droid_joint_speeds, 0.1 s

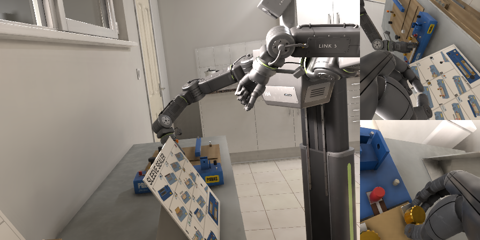R joints 66 52 -90 85 114 -56 -77, 488 -206 84, 1 -1 -100, -8 100 -1, 23, tips 12 22 105, 20 57 106, 5 58 105, -8 34 53, -18 33 49. L joints 123 76 -111 113 122 -64 -92, 471 268 368, 57 -2 -82, 34 92 21, 0, tips 15 -31 91, 16 -48 92, 6 -37 62, -8 -34 56, -18 -33 50. Torso joints 792. Base. Camera 1009 1031 535, -40 -90 -18, -90 42 -13

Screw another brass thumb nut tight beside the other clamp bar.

[0.10, 0.18, -0.19, 0.30, 0.02, 0.43, 0.43, 0.94, 0.000, 0.000, 0.000, 0.000, -0.019, 0.001, 0.000, 0.000, 0.000, 0.000, 0.000, 0.000, 0.000, 0.000, 0.000, 0.02, 0.01, 0.01, 0.02, -0.01, -0.01, 0.02, 1.00, 0.000, 0.000, 0.000, 0.000, 0.000, 0.000, 0.000, 0.000, 0.000, 0.000, 0.000, 0.000, 0.000, 0.000, 0.000, -0.002, 0.000, 0.000, 0.00]
